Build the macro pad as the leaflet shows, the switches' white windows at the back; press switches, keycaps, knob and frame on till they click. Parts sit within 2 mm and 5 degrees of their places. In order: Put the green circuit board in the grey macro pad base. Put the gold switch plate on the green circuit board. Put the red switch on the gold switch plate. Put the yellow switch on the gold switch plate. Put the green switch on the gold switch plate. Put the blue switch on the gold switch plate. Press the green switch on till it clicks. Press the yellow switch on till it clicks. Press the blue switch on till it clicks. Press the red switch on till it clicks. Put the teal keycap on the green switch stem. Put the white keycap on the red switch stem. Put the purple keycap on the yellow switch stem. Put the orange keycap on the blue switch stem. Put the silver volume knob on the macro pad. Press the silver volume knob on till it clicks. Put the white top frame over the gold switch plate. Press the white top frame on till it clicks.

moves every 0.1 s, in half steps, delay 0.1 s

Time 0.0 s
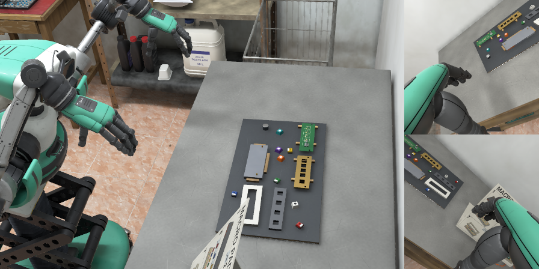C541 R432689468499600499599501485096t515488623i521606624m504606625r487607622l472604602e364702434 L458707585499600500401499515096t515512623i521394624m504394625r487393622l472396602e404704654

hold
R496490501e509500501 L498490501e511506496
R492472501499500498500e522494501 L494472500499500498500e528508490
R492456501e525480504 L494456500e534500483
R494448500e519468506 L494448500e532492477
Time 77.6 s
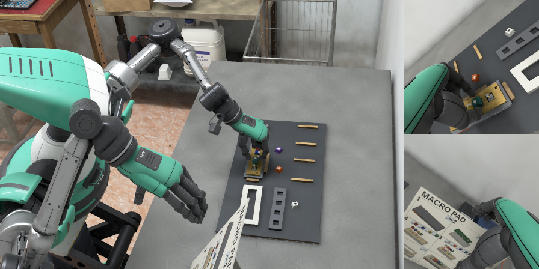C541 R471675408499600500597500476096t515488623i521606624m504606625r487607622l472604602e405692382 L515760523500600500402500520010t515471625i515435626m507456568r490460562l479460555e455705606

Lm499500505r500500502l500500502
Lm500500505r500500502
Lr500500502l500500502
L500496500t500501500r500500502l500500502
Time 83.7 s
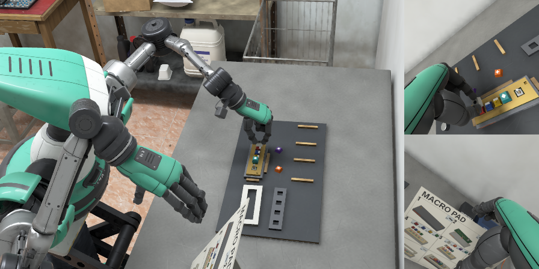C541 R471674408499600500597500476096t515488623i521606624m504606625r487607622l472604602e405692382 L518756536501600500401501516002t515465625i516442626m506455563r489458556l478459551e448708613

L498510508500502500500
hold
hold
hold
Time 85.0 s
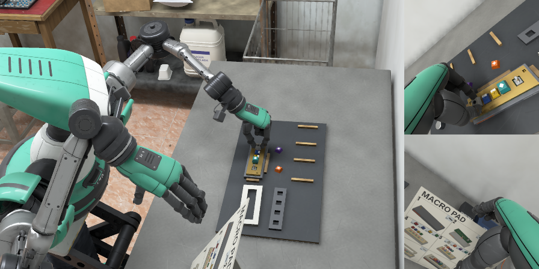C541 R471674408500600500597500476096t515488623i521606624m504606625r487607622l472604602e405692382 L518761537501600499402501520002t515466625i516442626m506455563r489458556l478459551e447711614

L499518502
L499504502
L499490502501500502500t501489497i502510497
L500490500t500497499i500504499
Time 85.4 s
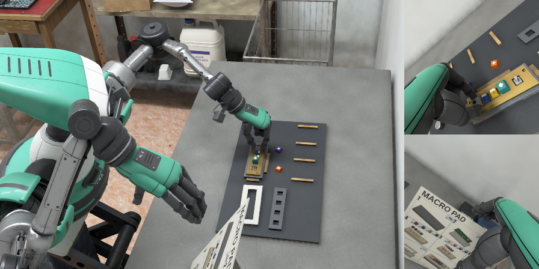C541 R471675408500600500597500476096t515488623i521606624m504606625r487607622l472604602e405692382 L518761537501600499402501520002t515466625i516442626m506455563r489458556l478459551e447711614

Lt500501500i500499500
Lt500501500i500499500
Lt500502500i500498500
Lt500502500i500498500
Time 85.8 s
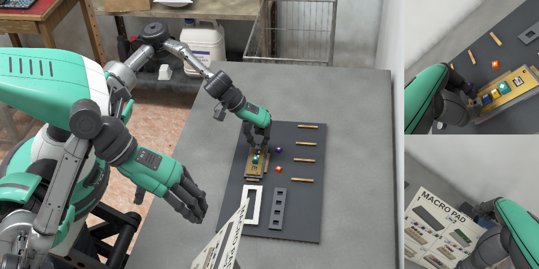C541 R471674408499600500597500476096t515488623i521606624m504606625r487607622l472604602e405692382 L518760537500600500402500520005t515468625i516440626m506455563r489458556l478459551e447711614

Lt500505500i499495500m500500502r500501501l500501501
Lt500503500m500500504r501503503l500501504
Lm500501504r500502506l500501503
Lt500499499i500500499m500503505l501501505
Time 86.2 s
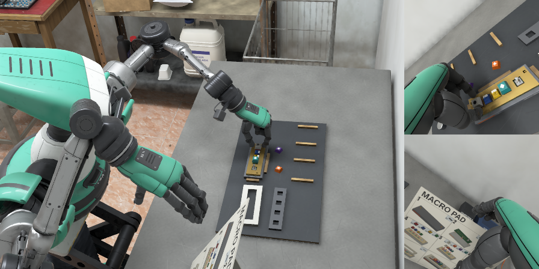C541 R471675408499600500597500476096t515488623i521606624m504606625r487607622l472604602e405692382 L518760537500600500402500520011t515472625i515436626m507455565r490459557l478459553e447711614

Lm500502505r500500503l501501504
Lm500500503r500500502l501501504
Lm500500502r500500502l500500502
Lm500500502r500500502l500500502
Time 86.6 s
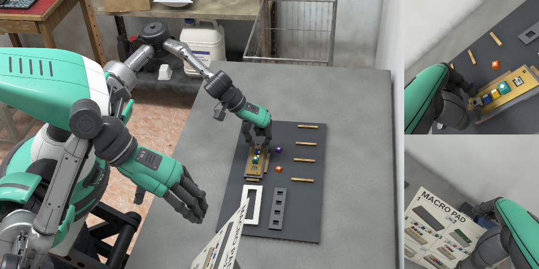C541 R471675408499600500597500476096t515488623i521606624m504606625r487607622l472604602e405692382 L518760537500600500402500520009t515471624i515436625m507457571r490460563l479461558e447711614

Lr500500502
Lm500499502r500500502
hold
L500496500t500501500i500499500
L500484500m499499501
L502472501500504500500
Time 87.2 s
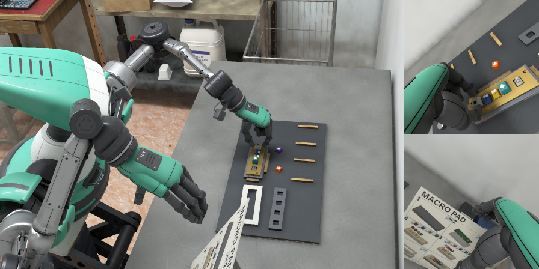C541 R471675408499600500597500476096t515488623i521606624m504606625r487607622l472604602e405692382 L518759537500600500402500520010t515471624i515435625m506457574r490460566l478461560e447710613

L514470502500514500500m500500501
L528478504500526500500
L546488505500542500500e509492492
L559498506500554500500e516490488
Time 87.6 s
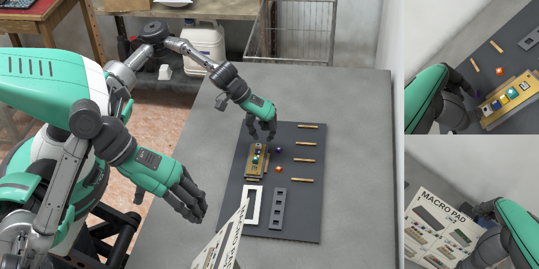C541 R471675408500600500597500476096t515488623i521606624m504606625r487607622l472604602e405692382 L522754537500600500406500534011t515471624i515435625m506457574r490460566l478461560e447710613

L555510505500550500500e521494485
L541522503500538500500e523502486
L522526502498522499500e513504491
L508522502
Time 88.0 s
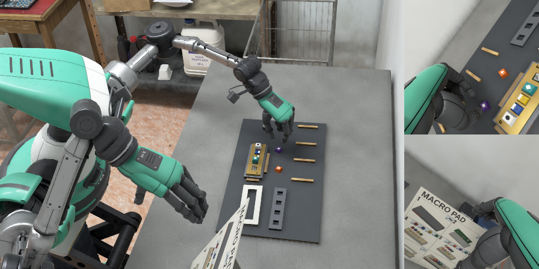C541 R471674408499600500597500476096t515488623i521606624m504606625r487607622l472604602e405692382 L533758538499600500422500563011t515471624i515435625m507457574r490460566l478461560e452708610

L499512502501502498500
L500504500
L500500500
hold
L500500500
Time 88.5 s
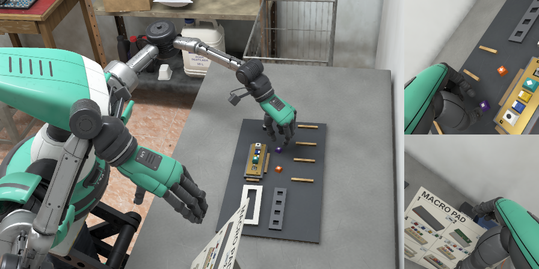C541 R471675408499600500597500476096t515488623i521606624m504606625r487607622l472604602e405692382 L533760538500600500423500564011t515471624i515435625m507457574r490460566l478461560e452709610

L498510499
L498522499
L500528500
L500526500
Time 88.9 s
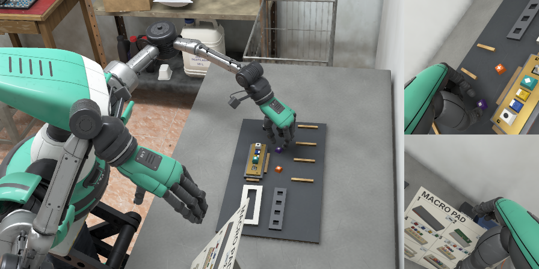C541 R471675408499600500597500476096t515488623i521606624m504606625r487607622l472604602e405692382 L533763538500600500423500564011t515471624i515435625m507457574r490460566l478461560e452710610

L500520500
L500512500
hold
hold
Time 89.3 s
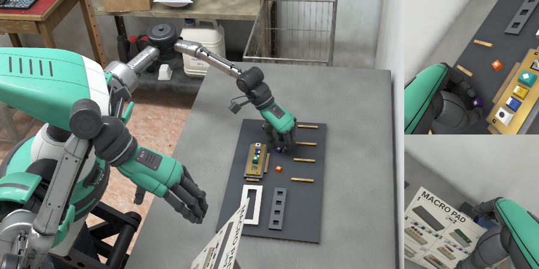C541 R471675408499600500597500476096t515488623i521606624m504606625r487607622l472604602e405692382 L533767538500600500423500564011t515471624i515435625m507457574r490460566l478461560e452711610

Lt500498500i500501500
Lt500496500i500504500
hold
Lt500497500i500504500
Lt500497500i500504500
Lt500497500i500504500
